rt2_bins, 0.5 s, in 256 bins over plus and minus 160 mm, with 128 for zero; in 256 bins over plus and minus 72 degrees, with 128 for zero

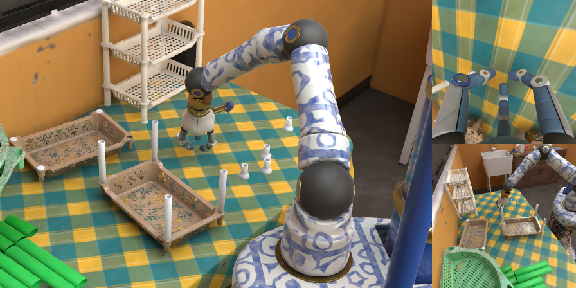R 247 -545 39, -4 -34 -94, 15 93 -35, 24, tips 0 -26 147, 15 9 146, -15 8 147. Camera 444 1074 1119, -13 -82 -55, -99 11 6

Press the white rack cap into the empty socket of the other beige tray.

0 131 122 129 132 112 86 191 128 128 128 134 131 129 122 131 128
